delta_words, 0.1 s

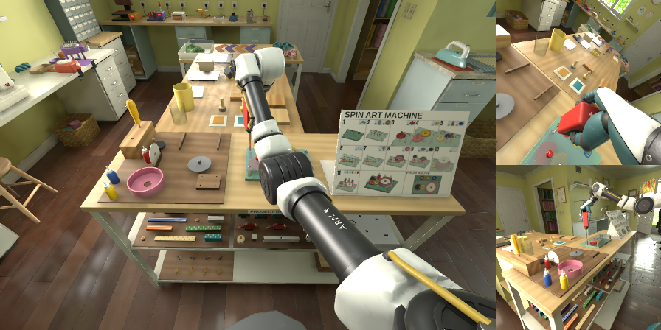R 10 386 681, -6 100 -2, -18 1 98, 36, tips 10 20 124, 24 69 125, 8 72 125, -11 44 57, -22 42 51. Base. Head -23 42. Camera 617, 0 69 73, 100 0 0

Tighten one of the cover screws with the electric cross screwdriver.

R right 1 cw 1 tipright 1 close 15t516536488i498485496m498483494r500499500l500500500 B500500500
